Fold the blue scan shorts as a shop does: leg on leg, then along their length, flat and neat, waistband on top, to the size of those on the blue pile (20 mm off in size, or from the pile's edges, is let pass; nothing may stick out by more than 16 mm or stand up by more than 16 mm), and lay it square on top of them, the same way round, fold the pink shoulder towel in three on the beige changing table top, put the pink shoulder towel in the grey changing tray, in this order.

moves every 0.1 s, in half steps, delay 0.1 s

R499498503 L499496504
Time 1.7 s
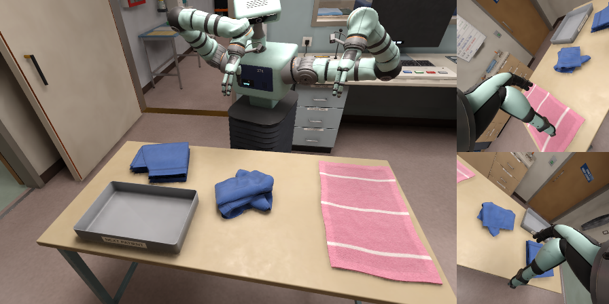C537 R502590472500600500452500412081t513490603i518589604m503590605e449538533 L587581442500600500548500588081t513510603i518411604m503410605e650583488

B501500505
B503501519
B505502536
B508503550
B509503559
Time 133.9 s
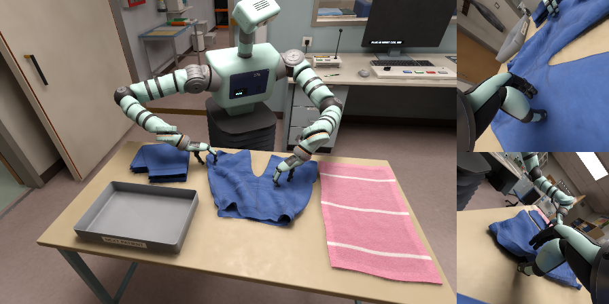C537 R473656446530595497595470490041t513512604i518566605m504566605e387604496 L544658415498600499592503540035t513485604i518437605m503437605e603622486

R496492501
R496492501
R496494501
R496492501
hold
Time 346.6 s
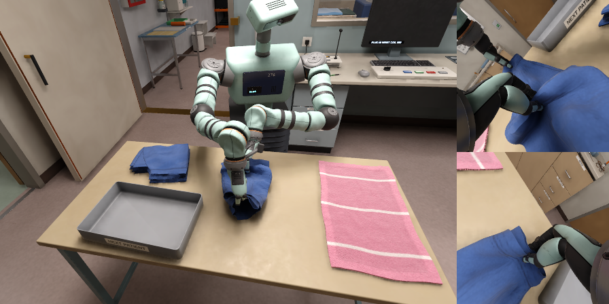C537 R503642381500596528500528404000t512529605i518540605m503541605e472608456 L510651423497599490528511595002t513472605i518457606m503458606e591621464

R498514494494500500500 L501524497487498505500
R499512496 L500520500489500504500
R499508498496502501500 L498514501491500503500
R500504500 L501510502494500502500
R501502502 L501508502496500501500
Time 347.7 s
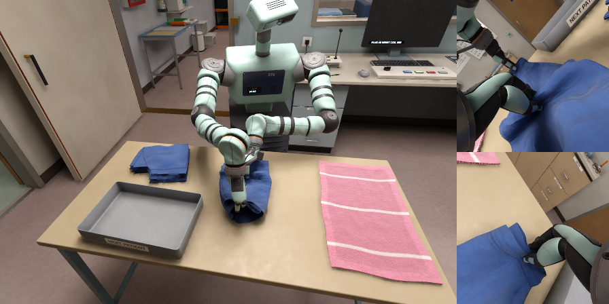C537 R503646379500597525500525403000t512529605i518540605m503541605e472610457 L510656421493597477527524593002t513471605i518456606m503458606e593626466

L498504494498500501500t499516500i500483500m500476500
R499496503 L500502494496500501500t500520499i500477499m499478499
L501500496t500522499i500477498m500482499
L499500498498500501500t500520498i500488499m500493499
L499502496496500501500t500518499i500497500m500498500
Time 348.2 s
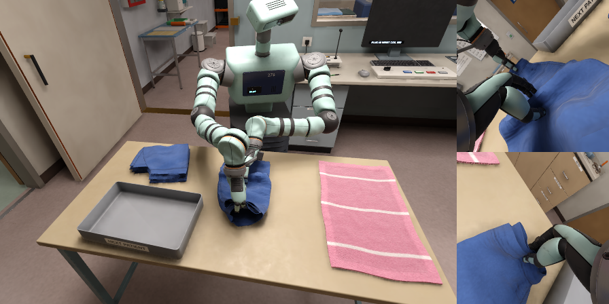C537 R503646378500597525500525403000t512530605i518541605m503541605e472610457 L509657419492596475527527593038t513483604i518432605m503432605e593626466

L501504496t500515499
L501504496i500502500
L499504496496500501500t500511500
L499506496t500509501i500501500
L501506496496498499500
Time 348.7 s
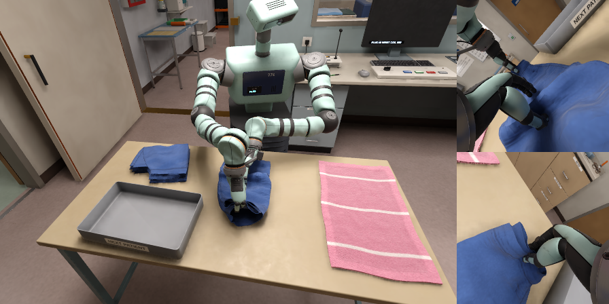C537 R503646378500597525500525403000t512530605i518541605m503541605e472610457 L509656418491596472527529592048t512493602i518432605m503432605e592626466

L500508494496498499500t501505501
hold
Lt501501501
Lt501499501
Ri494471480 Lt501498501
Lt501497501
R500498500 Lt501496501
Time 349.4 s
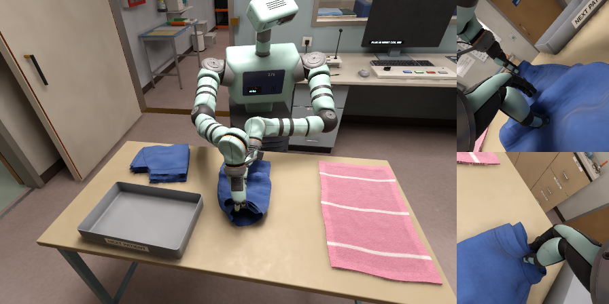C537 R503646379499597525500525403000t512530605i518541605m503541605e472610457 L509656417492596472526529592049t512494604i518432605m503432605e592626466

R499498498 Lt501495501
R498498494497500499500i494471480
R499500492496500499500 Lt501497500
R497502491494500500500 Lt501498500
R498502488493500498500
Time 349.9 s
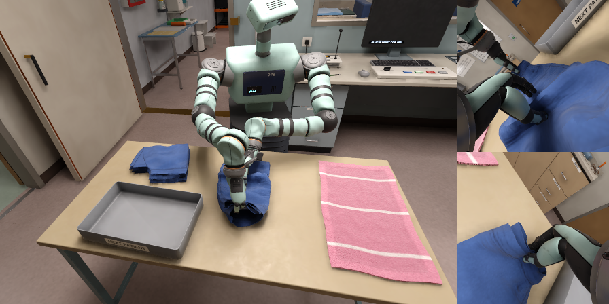C537 R503646377500597523500523403000t512530605i518541605m503541605e472610457 L509656417492596472526530592043t513488604i518432605m503432605e592626466

R497504486491500499500 Lt501501501
R497506486492500501500 L502506499
R495508487492500501500 L502506499498500501500t501503501
R498508488491500499500
R497510491491500499500 Lt500504500
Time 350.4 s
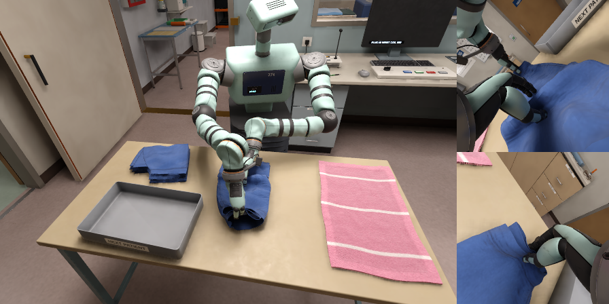C537 R502649373500599516500516401000t512530605i518541605m503541605e473610457 L509656417492595471526530592041t513486604i518432605m503432605e592626466

R497512492492500501500 Lt500505500
R497512492494500500500
R500510494494500500500 Lt500506501
R499510496494500500500
R499508498 Lt500506501
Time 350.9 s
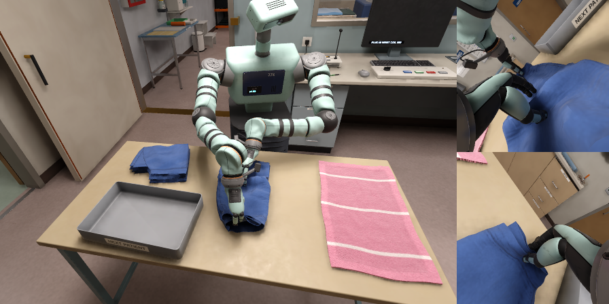C537 R501652369500600509500509400000t512530605i518541605m503541605e473612457 L509656417492595471526530592041t513486604i518432605m503432605e592626466

R500504500
R500502500498500501500 Lt500507500
Lt500508500
hold
hold
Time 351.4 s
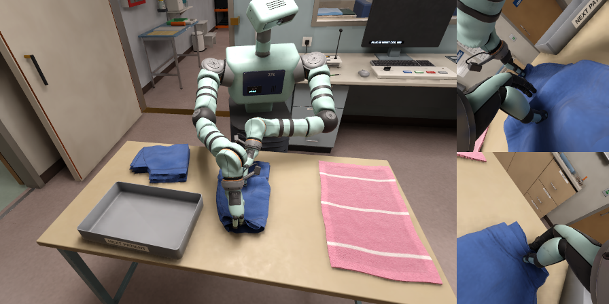C537 R501654368500600507500507400000t512530605i518541605m503541605e473613457 L509656417492595471526530592042t513487604i518432605m503432605e592626466

Lt499508500
Rt507544472 Lt499509501
Rt505533483i497481489m501493495
R501498502t502509496i499505500m500508499
R500498500t501490500i500518501m500514500 Lt499510500
R500498500t501486500i499519500m499519500
R500498500t501483500i499519498m499516500
R500498500t500491500i500508499m500508500 Lt499511500
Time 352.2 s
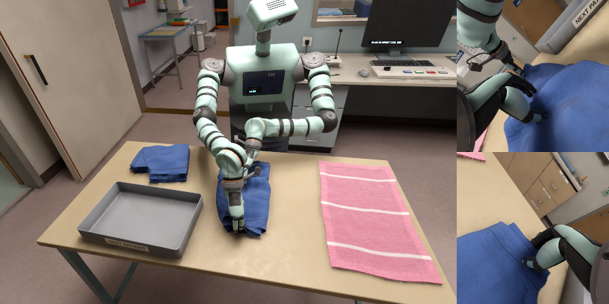C537 R501654368500600507500507400023t513522605i518557606m503557605e473612457 L508656417492595471526530592042t513487604i518432605m503432605e592626466

R498498501t500498500i500502500m500501500
Lt499511500
R501496502
Ri500499500 Lt499512500
hold
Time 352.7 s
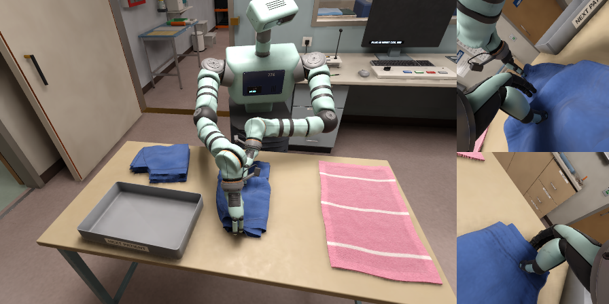C537 R501655367500600507500507400032t513517605i517562605m503561605e474612457 L508656417492595471526530592042t513487604i518432605m503432605e592626466

hold
R499492503 L503502501
R498486501498502501500 L503496503500500500500t499513499
R498476501 L503484503504500499500t499511499
R497466503496500499500 L503470501506500498500
R496458506 L504456501506500498500t500501500e500472489
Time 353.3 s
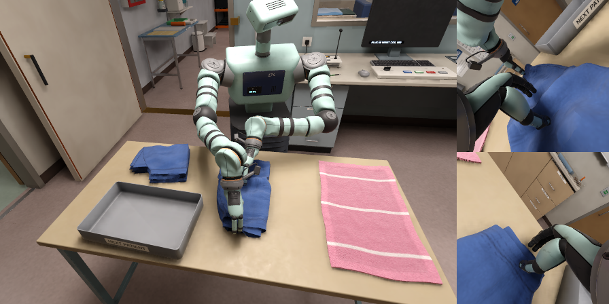C537 R501651366500600506499506400031t513517605i518561605m503561605e474611457 L509654417492596473526528592053t512498604i518432605m503432605e592625465

R494454508496500499500 L509452501508502497500t501493501
R489450517 L516454497508502497500t501491501
R483452529498502501500 L521456493509502497500t501492500
R475454543498502501500 L526460489509502497500t500495500
R470456553498502501500 L531464487509502497500
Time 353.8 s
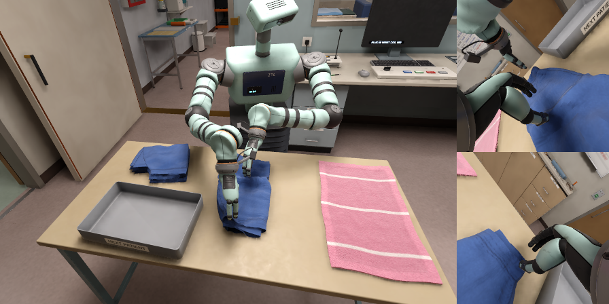C537 R497639370500600502498502400031t513517605i518561605m503561605e466611458 L513642415494598481528520594046t513491604i518432605m503432605e593618462

R468460560498500501500 L535466486509502497500
R469466562498500501500 L535468486508502497500
R472472560500502500500 L533472486508502497500
R476476559e456502520 L531474487509502497500
R480480560506502498500e458498519 L530474488511502496500
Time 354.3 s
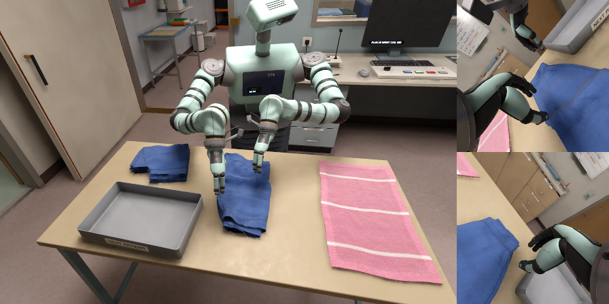C537 R488630386500600499497499400031t513517605i518561605m503561605e450616464 L522634411497599490531511594044t513489605i518432605m503432605e599612461

R483482561 L528474490511502496500
R486484562506500500500 L528478490511502496500
R488486563509500501500 L528478490509502497500
R492488562 L526480491509502497500
R494490557506502500500 L523482492509502497500
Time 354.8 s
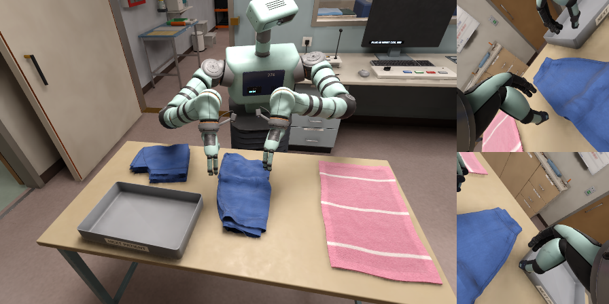C537 R484626403500600504497504400031t513517605i518561605m503561605e437615470 L529629408500600500533500594044t513489605i518432605m503432605e602606460

R496492550 L517486494508502497500
R497496541 L515490495
R499498528504500499500 L512492498504500499500
R501496516
R501496508 L503496501
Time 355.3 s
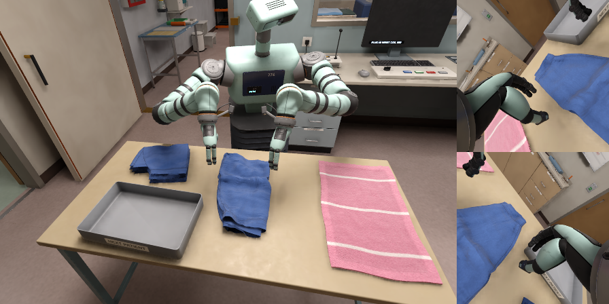C537 R483625413501600506496506400031t513517605i518561605m503561605e430613474 L533626406502600506534494594044t513489605i518432605m503432605e603603459

hold
hold
hold
R506498504t500505500i500495500m500496500 L500500506500502500500t500495500i500506500m500505500
R511500507500496500500 L499502509498504501500t500489500i500511500m500511500
R518504511498494501500t500505500m500496500e511518496 L496504512498506501500t500489500i500511500m500512500
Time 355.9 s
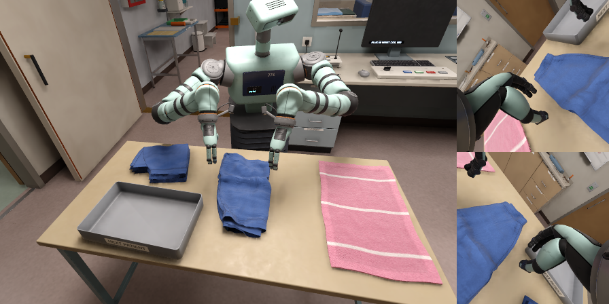C537 R483625414501600507496507400027t513519605i518559605m503559605e430613474 L533627406502600506535494593039t513487605i518435605m503434605e603603459

R526510514496492501500t500504499i500498500m500499500 L493508515498508501500t501490498i500506499m500503499
R534516520496488499500t501516495i500490497m500495498 L488514519497510503500t500500499i500501500m500501500
R539522522496484499500t500503499i500498499m500499500 L486520522497514503500t500499500i500501500m500501500
R542528524496482499500t501511497i500492498m500496499 L485526524496516501500t501485496i500511497m500507498
R539532522496480499500t499492503i500504502m500501502 L485528524494516502500t500501501i500501500m500501500
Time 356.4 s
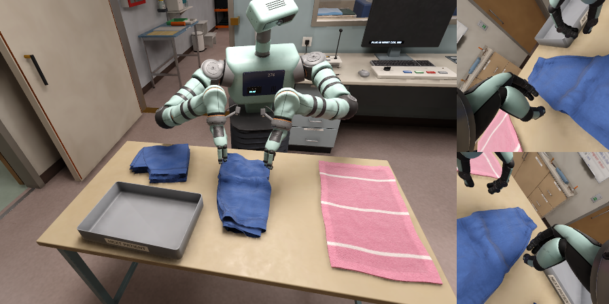C537 R491631418500600503508503400010t513530602i518552604m503555604e432618474 L530631411501600503545497589022t513478604i518444605m503442605e604608460

R536532519496480499500t500501500i500499500m500499500 L486532522495518504500t500497500i500502500m500501500
R534534518496480499500t499492502i500505501m500501501 L488534519497518503500t501487496i500508498m500505499
R529538515496480499500i500503501e515550518 L491536516495518504500t499503501i500498501m500500501
R521538512493482498500 L493538515495516504500
R515540507496486499500 L494540513497512503500
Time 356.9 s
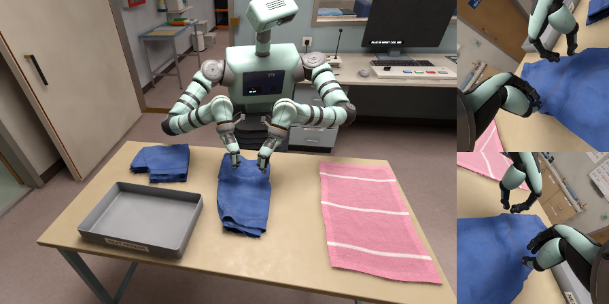C537 R500641422500600499527499404017t513525604i518555605m503555605e435629478 L526642415499600498559502581008t513469603i518450604m503447604e606617463

R513542506498490501500 L496540508498508501500t500505501
R510544503 L498542505
R507542502 L497542503
R505534502 L499534503
R503526503 L499526504
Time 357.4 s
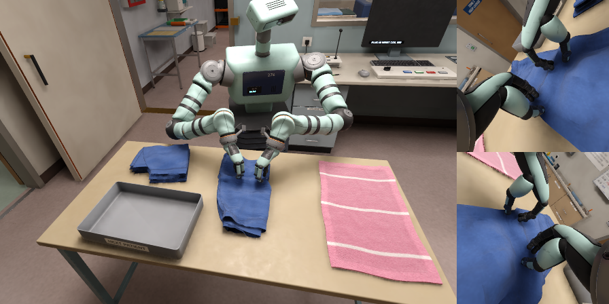C537 R503654423501600497532497405019t513524604i518555606m503555605e437638483 L524654417498600497563503578019t513477605i518445605m503445605e606624466

R503516503 L501518504
R501508502 L501508502
R501504502 L501502502
hold
hold
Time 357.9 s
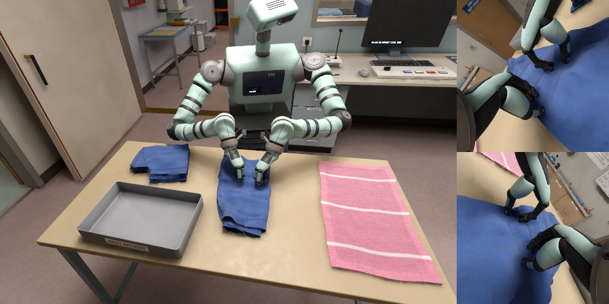C537 R503658423501600497532497405019t513524604i518555606m503555605e437641485 L524657417498600497563504578019t513477605i518445605m503445605e606627467

R499496503 L503498501
R497496503t500499500
R495498504500502500500 L503498501
R491498503500504500500i500500499 L504498501
R487496505500504500500 L506498500500498500500
R485496505500504500500 L507498502i500499500
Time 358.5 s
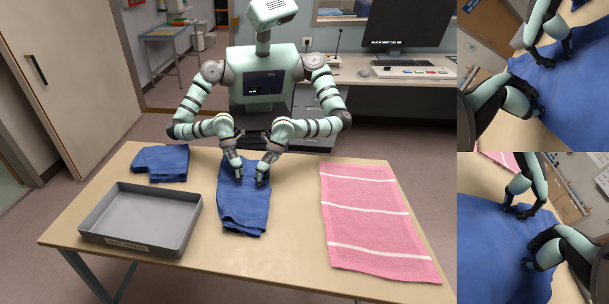C537 R501657423501600497531497405019t513524604i518555605m503555605e436640486 L525658417498600497563504578019t513476605i518445605m503445605e606627467

R483498506500506500500m500501500 L507498502500498500500
R481498507500506500500t500499501i500500501 L506498500501496502500
R481498507498506501500 L508498499t499501500
R481498507498506501500 L509498501500498500500
R481498507500506500500 L509498501500496500500
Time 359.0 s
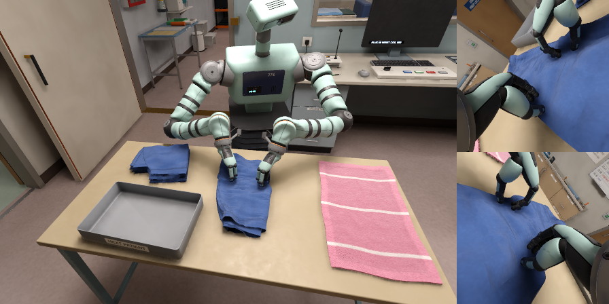C537 R496657425501600496526496403019t513524605i518555606m503556605e433640489 L526658416497600497561504580019t514476604i518444605m503444605e608627468

R479498507500506500500m500499500 L508498499t498502500
R481498507500506500500 L508498499500498500500
R483498506500506500500t499498500 L506498500i500501499m500501499
R487498505 L506498500500498500500
R491498503500502500500t498498500 L506498500
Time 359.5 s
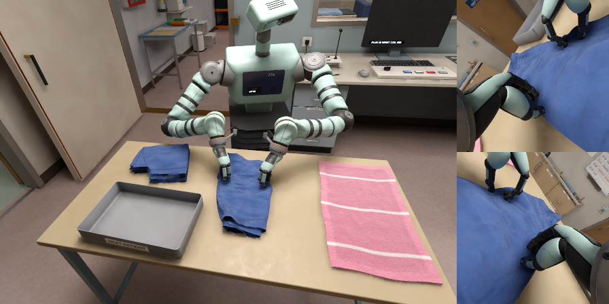C537 R491657426501600496520496402019t514524605i518555606m503555605e430640492 L528658416497600498559503581020t512477604i518445605m504444605e609627468

R492498503500502500500t498498500i500500499 L505498502500498500500t500499500
Lt501493499i500503500m500502500
R499498503t497498500 Lt502486496i500507498m500505499
Lt502482494i500510497m500506498
Ri500500501 Lt501489496i500507498
